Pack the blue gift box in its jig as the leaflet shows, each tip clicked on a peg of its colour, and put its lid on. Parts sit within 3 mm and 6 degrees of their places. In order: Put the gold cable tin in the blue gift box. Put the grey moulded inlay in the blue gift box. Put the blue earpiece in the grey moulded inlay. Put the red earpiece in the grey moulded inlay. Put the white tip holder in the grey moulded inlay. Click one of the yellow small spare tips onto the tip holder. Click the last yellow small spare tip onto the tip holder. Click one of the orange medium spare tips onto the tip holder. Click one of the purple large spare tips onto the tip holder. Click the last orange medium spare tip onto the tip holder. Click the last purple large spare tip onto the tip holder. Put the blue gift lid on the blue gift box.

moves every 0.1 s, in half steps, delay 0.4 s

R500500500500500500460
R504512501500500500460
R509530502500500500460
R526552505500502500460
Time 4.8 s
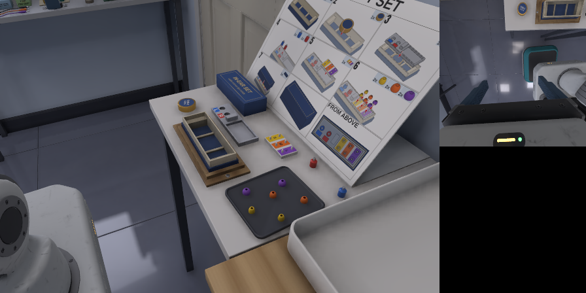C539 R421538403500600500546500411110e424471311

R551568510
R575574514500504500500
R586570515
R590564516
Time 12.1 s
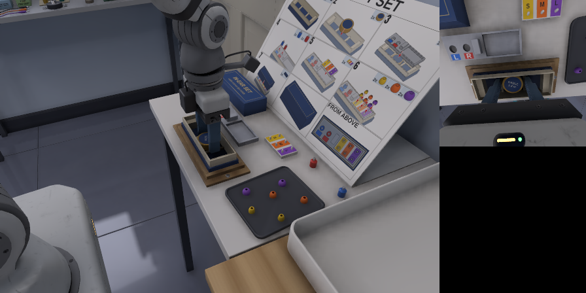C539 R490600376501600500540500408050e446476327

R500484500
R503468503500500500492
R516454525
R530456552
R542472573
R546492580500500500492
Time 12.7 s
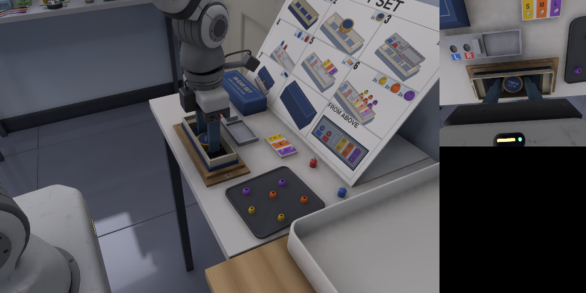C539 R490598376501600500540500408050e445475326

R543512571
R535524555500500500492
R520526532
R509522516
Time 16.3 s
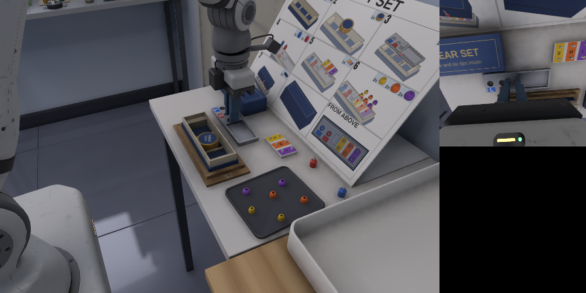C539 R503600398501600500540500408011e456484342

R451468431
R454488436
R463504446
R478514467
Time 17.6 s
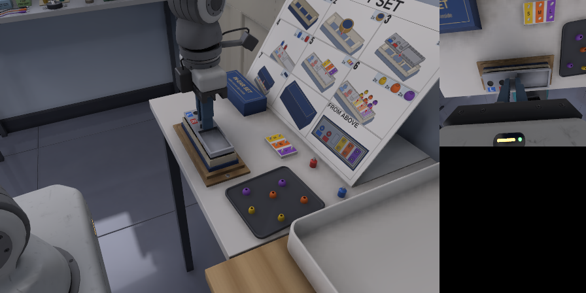C539 R489591378501600500540500408011e442474323

R494504502
R496504501499500504500
R498506501501498510500
R502512501501500510500
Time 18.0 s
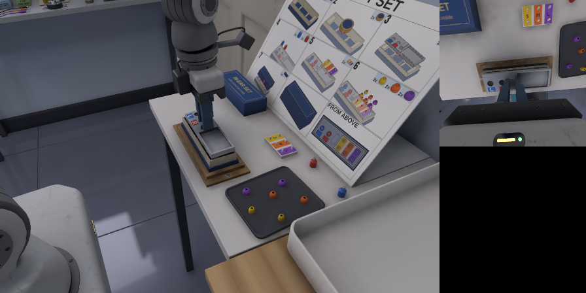C539 R489592378507600500540497408011e441474323

R502516499500500506500
R501512498
hold
hold
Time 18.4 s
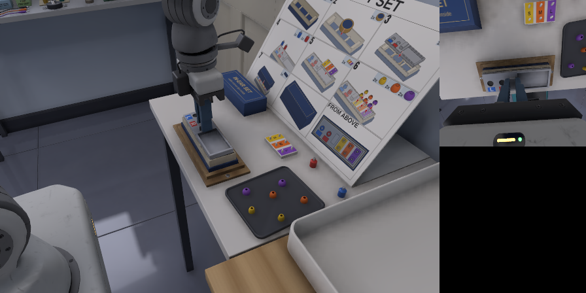C539 R489593378502600500540499408011e442474324

hold
hold
R500500500500500500510
R500500500500500500508
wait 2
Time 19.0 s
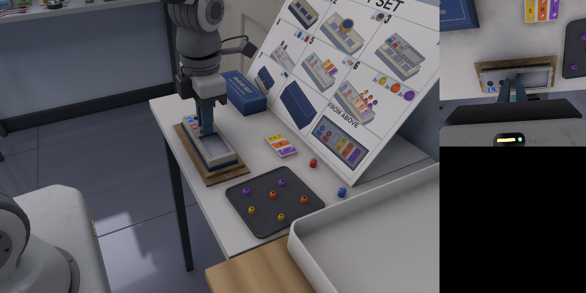C539 R489594378501600500540499408011e443475325

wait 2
R503482497
R512464492500502500504
R542460473
R573472456500504500500
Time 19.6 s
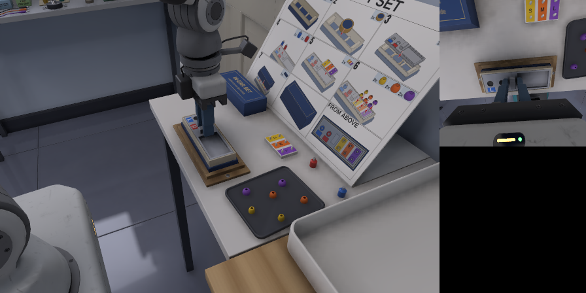C539 R489594378501600500540499408019e443475325

R594486444
R597492440500504500500
R597500439500504500500
R597504439500504500500
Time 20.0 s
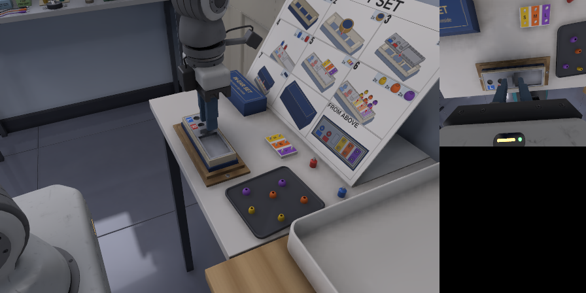C539 R495588375501600500539500408023e443474322

R599508438
R599510440499504498500
R599514440
R595518441499504498500
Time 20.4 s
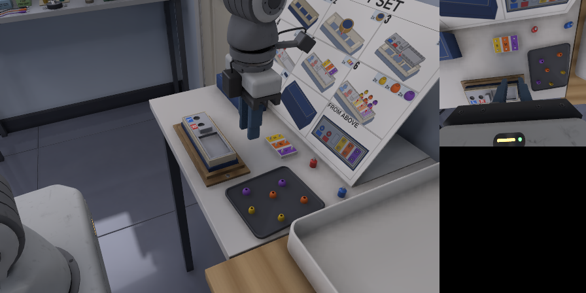C539 R517587361500600501536500407023e452476321

R584524446
R570528455499504498500
R548528471
R527524484
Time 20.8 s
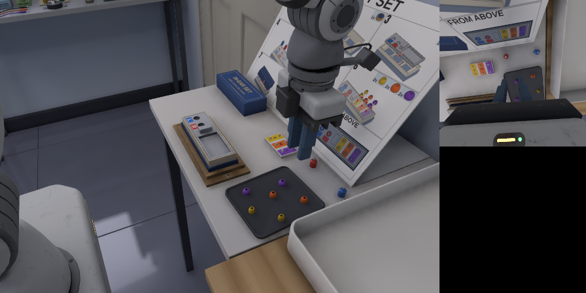C539 R537590349500600501534501406023e465480320

R509514495
hold
R500500500
hold
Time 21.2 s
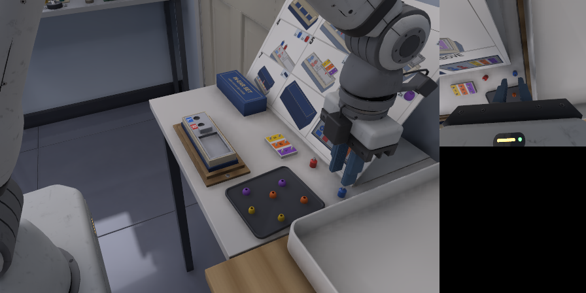C539 R547595343501600501532500405023e474485319

R500502500
R500510500
R499520502
R499526502
R500524500
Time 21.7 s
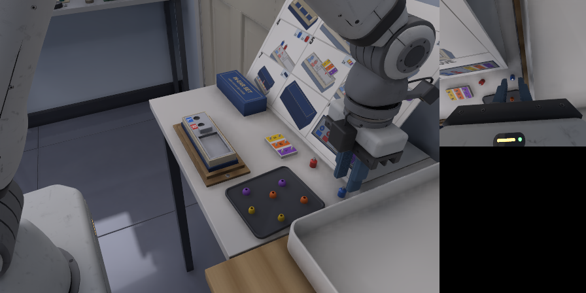C539 R548596342501600500532500405023e474485319

R500518500
R500510500
R500504500
hold
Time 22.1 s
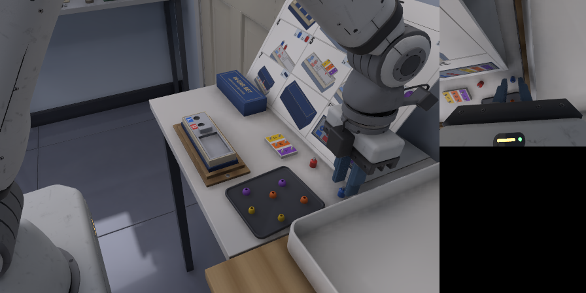C539 R548600343501600500532500405023e477486320

R500500500500500500492
hold
hold
R500500500500500500492
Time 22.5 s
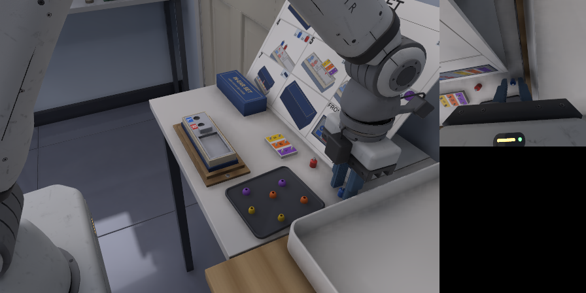C539 R548602343501600500532500405023e477487320

R500500500500500500494
R500500500500500500495
hold
R500500500500500500495
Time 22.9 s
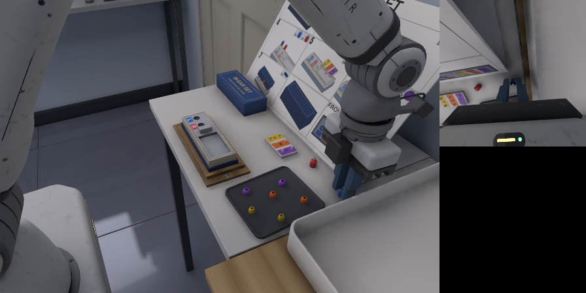C539 R548602343501600500532500405012e477487320

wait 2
R493482504500502500500
R482464511500504500500
R457454531500506500500
R435456550500506500500
R420464561499506502500
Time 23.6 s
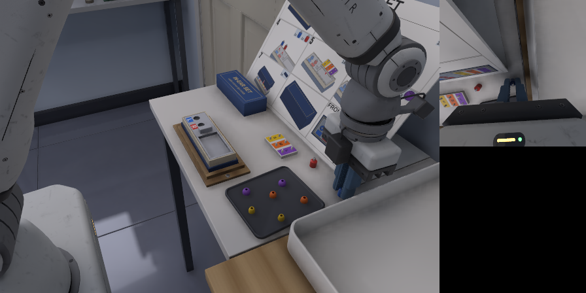C539 R548601343501600500532500405011e477487320

R414470563501506502500
R413480565501506502500
R409484568500506500500
R409488568500506500500
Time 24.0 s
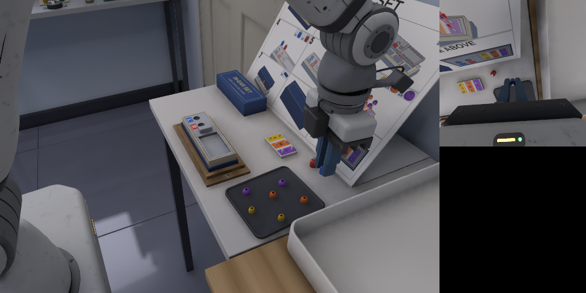C539 R534592353501600500527499404011e466481321

R411490567
R411492567501504502500
R411496567501506502500
R409500568501508502500
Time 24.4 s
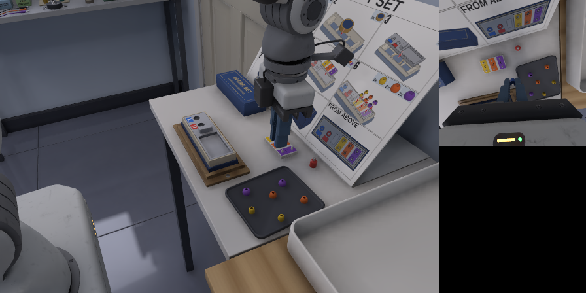C539 R515589367502600500523499403011e454477323

R413504565502506501500
R422508560502506501500
R433512551501506502500
R454516536
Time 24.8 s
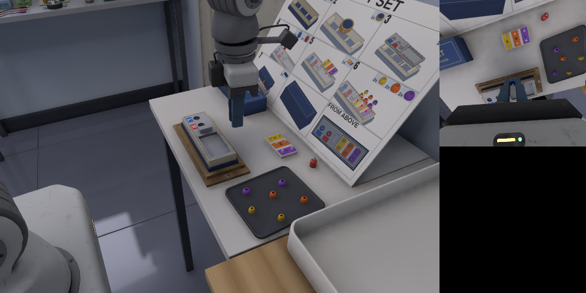C539 R499588379501600499519499402011e446475325

R475518520500504500500
R490512507
hold
hold
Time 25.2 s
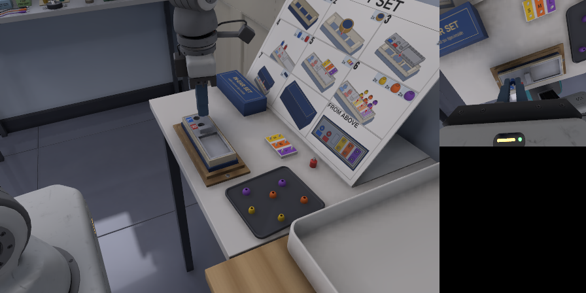C539 R485590389501600500516499401011e443475329

hold
R500502500
R501504502501500496500
R501508502
R500510500
R500510500
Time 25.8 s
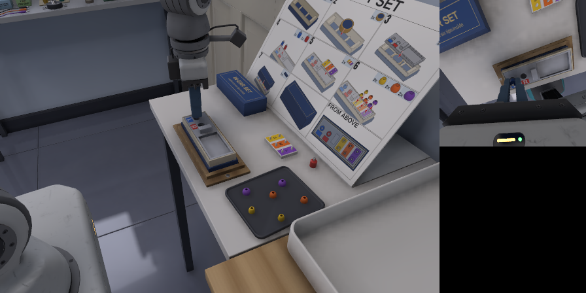C539 R484592390501600500515500401011e443476330

R500508500
hold
hold
hold
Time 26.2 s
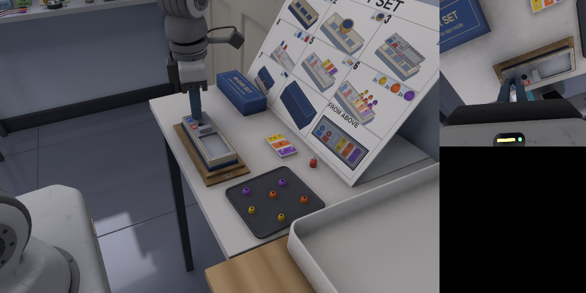C539 R484594390503600500515500401011e443476331

R500500500500500500510
R500500500500500500507
hold
hold
hold
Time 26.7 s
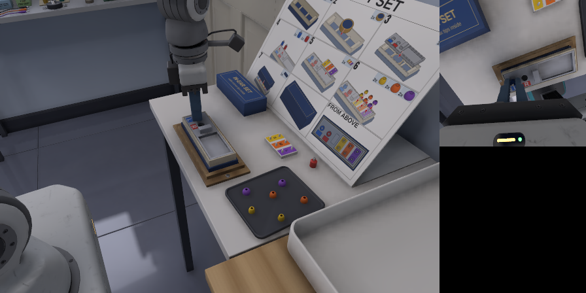C539 R484594390503600500515500401011e443476331

hold
R501480498
R507460496500500500505
R534448482
R563452467
